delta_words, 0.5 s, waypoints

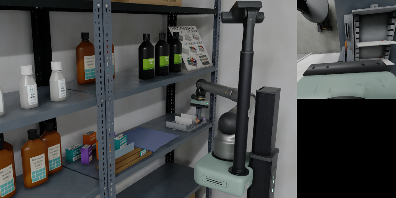R 329 629 2094, -10 99 -14, -82 0 58, 3. Base. Camera 1554, 0 23 97, 100 0 0

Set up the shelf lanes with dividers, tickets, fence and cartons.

R right 16 down 12 away 32 tipaway 1 close 3
